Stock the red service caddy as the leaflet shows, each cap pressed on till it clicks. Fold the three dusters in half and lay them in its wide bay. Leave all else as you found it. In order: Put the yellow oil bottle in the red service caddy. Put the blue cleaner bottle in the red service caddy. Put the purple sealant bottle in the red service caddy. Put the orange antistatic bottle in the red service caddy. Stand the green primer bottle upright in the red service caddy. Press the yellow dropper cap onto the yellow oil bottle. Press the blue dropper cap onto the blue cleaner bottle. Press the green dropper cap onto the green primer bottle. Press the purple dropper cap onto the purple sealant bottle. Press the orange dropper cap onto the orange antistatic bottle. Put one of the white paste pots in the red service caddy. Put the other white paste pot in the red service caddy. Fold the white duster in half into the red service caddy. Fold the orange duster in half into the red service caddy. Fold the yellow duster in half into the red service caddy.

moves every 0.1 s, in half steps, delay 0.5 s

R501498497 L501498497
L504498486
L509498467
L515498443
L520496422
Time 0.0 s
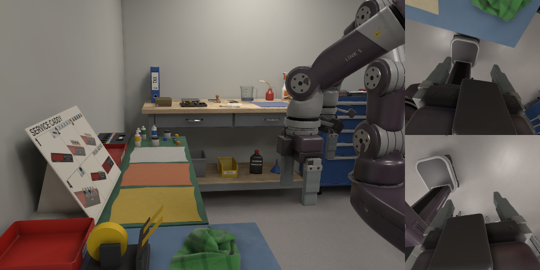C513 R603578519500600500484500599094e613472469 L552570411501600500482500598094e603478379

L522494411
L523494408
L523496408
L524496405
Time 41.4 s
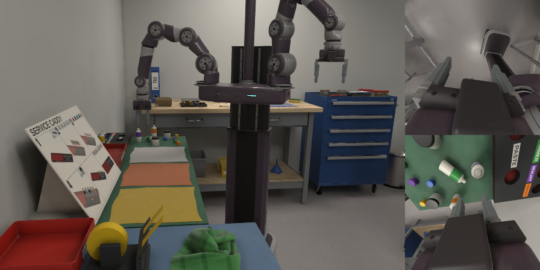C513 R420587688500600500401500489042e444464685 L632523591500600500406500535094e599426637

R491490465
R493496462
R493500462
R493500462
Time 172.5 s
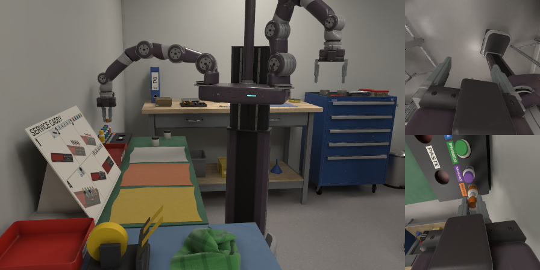C513 R371584690500600500401500489020e429488684 L632523591500600500406500535094e598428638

R500506500
R502506499
R502506499
R502508499
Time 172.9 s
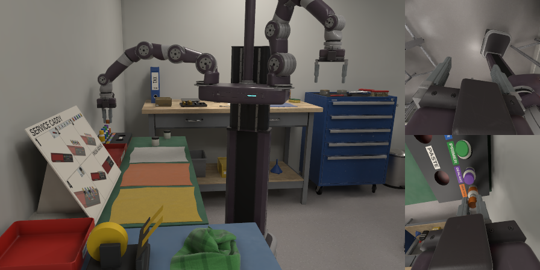C513 R371586689500600500401500489020e429489684 L632523591500600500406500535094e598428638

R503506501
R503506501
R502506499
R502508499
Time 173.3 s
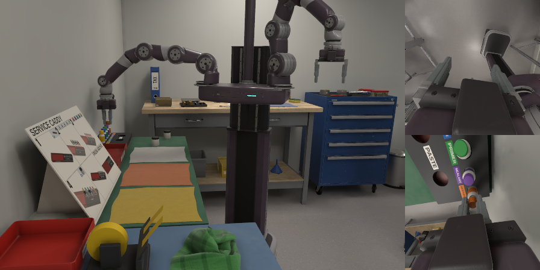C513 R371588689500600500401500489020e428490684 L632523591500600500406500535094e598428638

R502506499
R502498499
hold
hold
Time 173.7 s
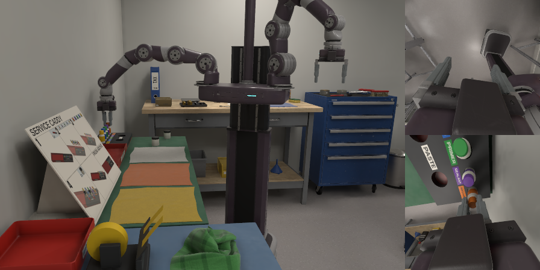C513 R371589689500600500401500489020e428492684 L632523591500600500406500535094e598428638

hold
hold
hold
R502498499500500500510
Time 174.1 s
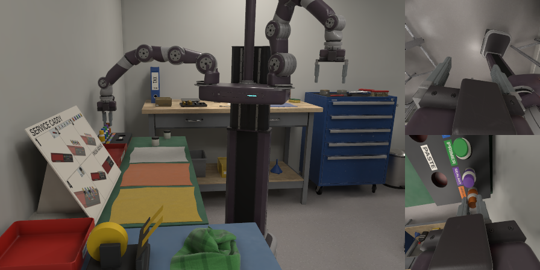C513 R371589689500600500401500489020e428492684 L632523591500600500406500535094e598428638

R502498499500500500508
hold
hold
hold
R503492501
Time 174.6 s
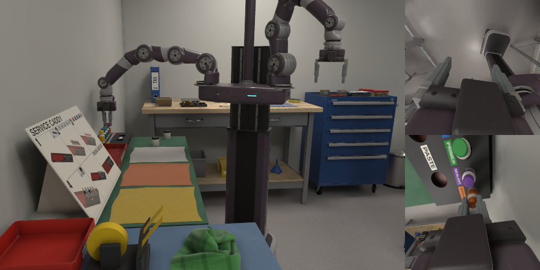C513 R371589689500600500401500489020e428492684 L632523591500600500406500535094e598428638

R503486501
R502478499
R504476499
R504478499
R502484499
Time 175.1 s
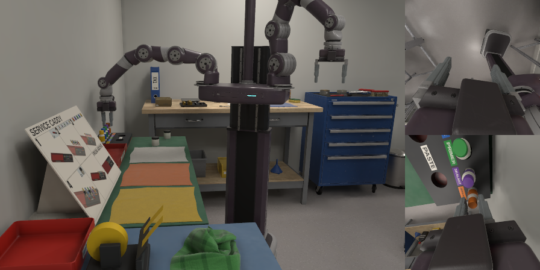C513 R371589689500600500401500489028e428492684 L632523591500600500406500535094e598428638

R502490499
hold
hold
R502498499500500500472
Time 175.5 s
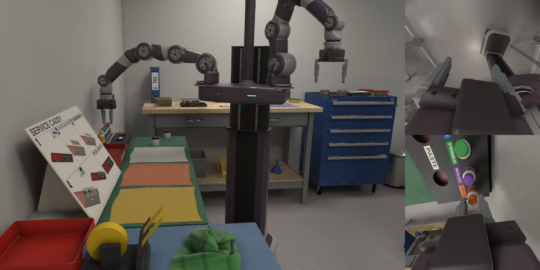C513 R371586689500600500401500489028e429488684 L632523591500600500406500535094e598428638

hold
hold
hold
hold
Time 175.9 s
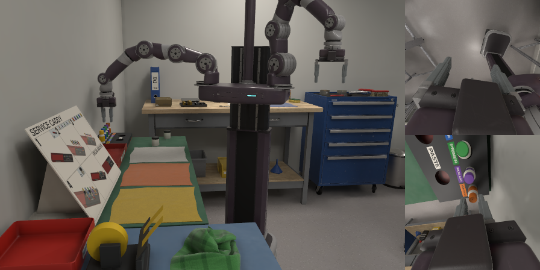C513 R371584689500600500401500489028e429488684 L632523591500600500406500535094e598428638

hold
hold
hold
hold
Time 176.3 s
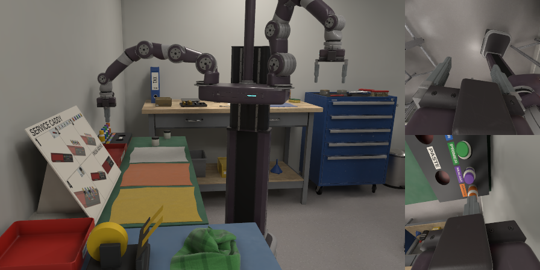C513 R371584689500600500401500489000e429488684 L632523591500600500406500535094e598428638

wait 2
R502504499
R502510499
R502514499
R503512501
R504516501
R504522501
R504526499
R504528499
R504530499499500498500
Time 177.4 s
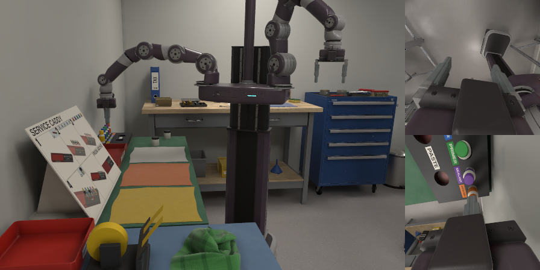C513 R371586689500600500401500489000e428489684 L633523591500600500406500535094e598428638

R504532501
hold
hold
R500502500
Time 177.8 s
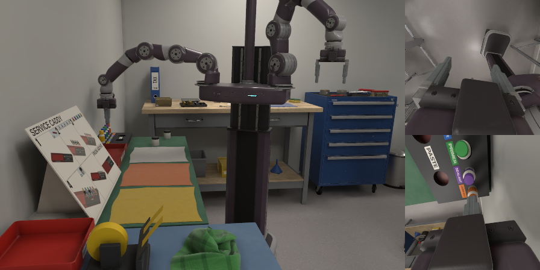C513 R371586689499600500401499489000e428490684 L633523591500600500406500535094e598428638

R502498499
R500490500
R504480499500500500540
R504472499501500502540
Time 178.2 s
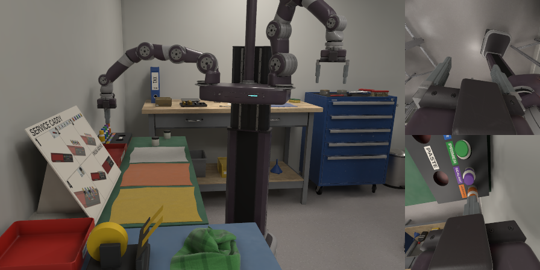C513 R371586689499600500401499489000e428490684 L633523591500600500406500535094e598428638

R506472498500500500540
R504482501500500500521
hold
hold
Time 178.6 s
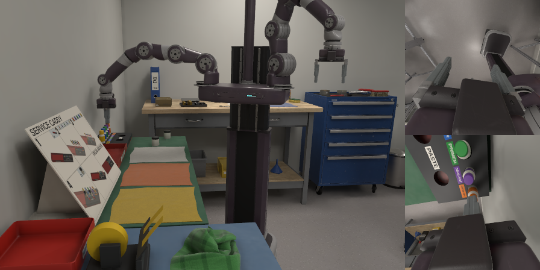C513 R371585689500600500401500489000e429488684 L632522591500600500406500535094e598428638

hold
hold
hold
R519490499
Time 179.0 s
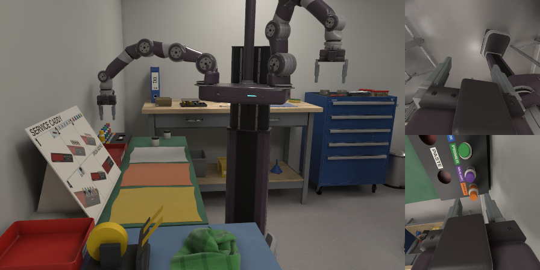C513 R372581689500600500401500489054e429485684 L632523591500600500406500535094e598428638

R537482501
R557476505
R573476507
R581482506
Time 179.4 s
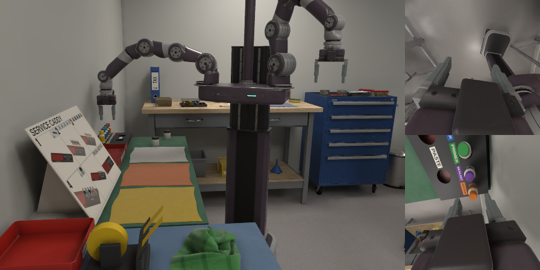C513 R372581689500600500401500489054e430485684 L632523591500600500406500535094e598428638

R585492505
R585498505
R583498506
R584500508
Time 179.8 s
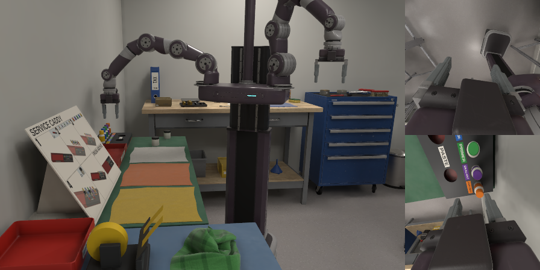C513 R380578690499600500401499489054e434473684 L632523591500600500406500535094e598428638

R586500507
R586502507
R583504506
R583506506
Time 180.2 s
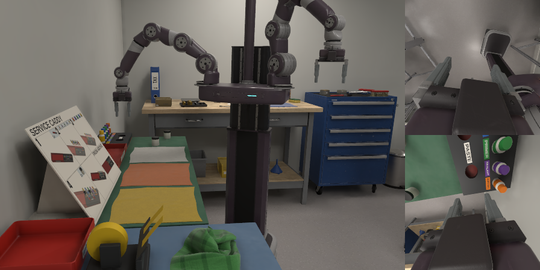C513 R397576691499600500401499489054e441463686 L632523591500600500406500535094e598428638

R583506506
R583506506
R583504506
R583504506
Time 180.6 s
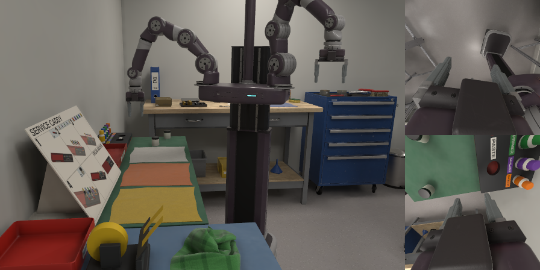C513 R414577693499600500401499489054e446457687 L632523591500600500406500535094e598428638

R581506506
R577510506e502500523 Le500502500
R570518504
R548538502
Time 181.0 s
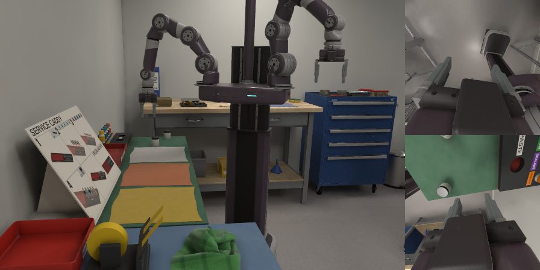C513 R430578694499600500401499489054e451453690 L632523591500600500406500535094e598428638

R526554501
R510548498
R502532499
R500516500
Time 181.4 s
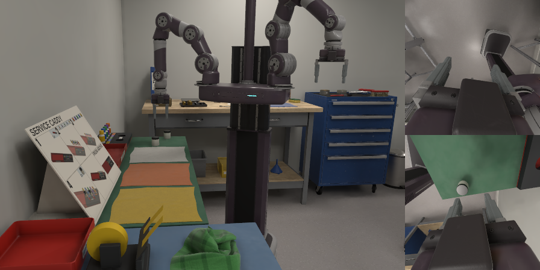C513 R447580695499600500401499489054e453454694 L633523591500600500406500535094e598428638

R502504499
hold
hold
hold
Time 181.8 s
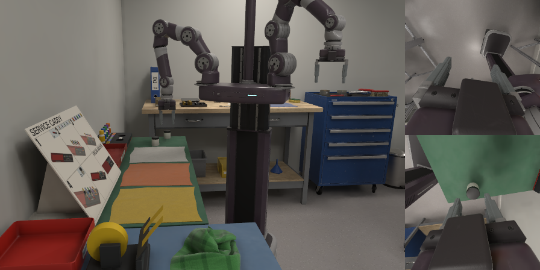C513 R452590695500600500401500489054e447463697 L632523591500600500406500535094e598428638

hold
R498500501
R497500499
hold
